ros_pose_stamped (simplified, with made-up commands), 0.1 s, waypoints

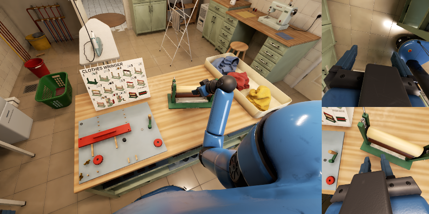R 536 -410 1071, 64 8 -76, 23 -97 10, 30. L 321 669 842, 0 0 -100, 0 -100 0, 94. Base. Head -21 52. Camera 100 -26 1624, 57 -21 -79, -35 -94 0
right_pose: {position: {x: 0.5361, y: -0.4095, z: 1.0714}, orientation: {x: 0.930, y: 0.127, z: 0.346, w: 0.005}}
right_gripper: {position: 0.0295}
left_pose: {position: {x: 0.3213, y: 0.6693, z: 0.8425}, orientation: {x: -1.000, y: 0.000, z: 0.000, w: 0.000}}
left_gripper: {position: 0.0940}
base: {forward: 0.0000, left: 0.0000, turn_left: 0.000}
head: {pan: -0.358, tilt: 0.915}

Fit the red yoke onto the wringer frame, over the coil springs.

right_pose: {position: {x: 0.5281, y: -0.3294, z: 1.0659}, orientation: {x: 0.914, y: 0.240, z: 0.327, w: -0.024}}
left_pose: {position: {x: 0.3216, y: 0.6696, z: 0.8422}, orientation: {x: -1.000, y: 0.000, z: 0.000, w: 0.000}}
base: {forward: 0.0001, left: 0.0004, turn_left: 0.000}
head: {pan: -0.360, tilt: 0.915}
